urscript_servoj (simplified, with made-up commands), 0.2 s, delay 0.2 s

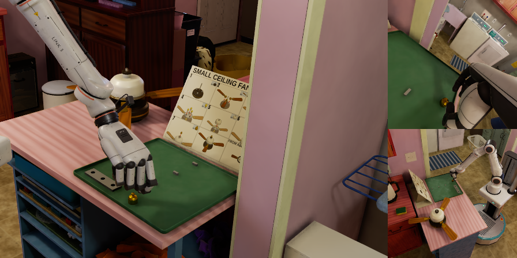R joints 63 18 130 -89 30 112, 218 -490 50, 0 0 -100, -33 -94 0, 19, tips 24 38 154, 24 95 157, 9 62 105, -14 57 94, -31 56 85. Torso joints 564. Base. Camera -763 -1047 765, 84 33 -42, 39 -92 6
servoj([1.0975, 0.3198, 2.2621, -1.5514, 0.5317, 1.9586])
rq_move(219)
set_thumb([0.024, 0.038, 0.154])
set_index([0.024, 0.095, 0.157])
set_middle([0.009, 0.062, 0.105])
set_ring([-0.014, 0.057, 0.094])
set_little([-0.031, 0.056, 0.085])
set_torso([0.564])
set_base([0.000, 0.000, 0.0000])

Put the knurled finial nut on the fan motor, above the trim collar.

servoj([1.0948, 0.4172, 2.2598, -1.7388, 0.5263, 2.1727])
set_thumb([0.024, 0.037, 0.155])
set_index([0.024, 0.095, 0.156])
set_little([-0.030, 0.056, 0.085])
